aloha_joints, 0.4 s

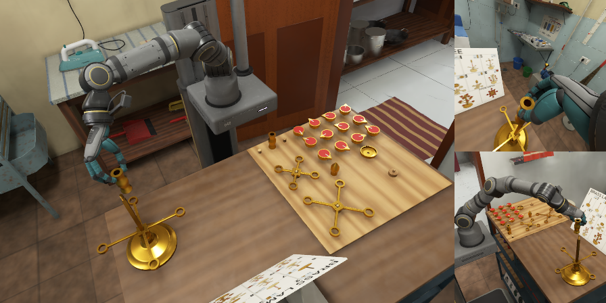R joints 27 44 -57 57 68 63 -9, 473 -443 334, 38 23 -89, 50 -87 -1, 22, tips 12 22 104, 17 56 105, 3 56 105. Torso joints 592. Base. Camera 1013 -363 830, -66 24 -71, 44 89 -12
[0.469, 0.773, -0.990, 0.989, 1.178, 1.092, -0.156, 0.27, 0.012, 0.022, 0.104, 0.017, 0.056, 0.105, 0.003, 0.056, 0.105, 0.592, 0.000, 0.000, 0.000]

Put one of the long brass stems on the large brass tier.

[0.511, 0.815, -0.993, 0.929, 1.181, 1.070, -0.093, 0.09, 0.013, 0.032, 0.101, 0.017, 0.050, 0.103, 0.004, 0.053, 0.104, 0.592, 0.000, 0.000, 0.000]
